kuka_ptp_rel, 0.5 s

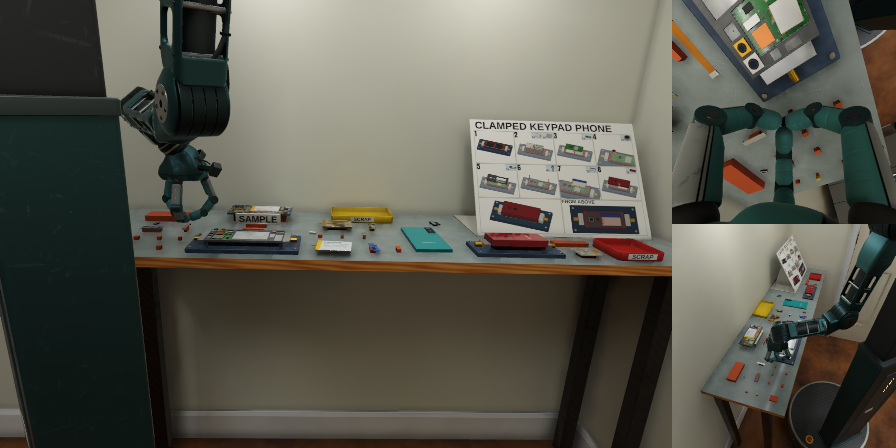R joints -87 5 89 -40 -100 -86, 164 314 43, 0 0 -100, -98 21 0, 7, tips 0 -12 136, 10 5 136, -11 6 137. Torso joints 750. Base. Camera -186 -543 296, 65 71 -28, 75 -67 3

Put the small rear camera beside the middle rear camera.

PTP_REL {A1 12.11, A2 -7.26, A3 9.78, A4 0.03, A5 6.41, A6 -12.16}
GRIP(0.0)
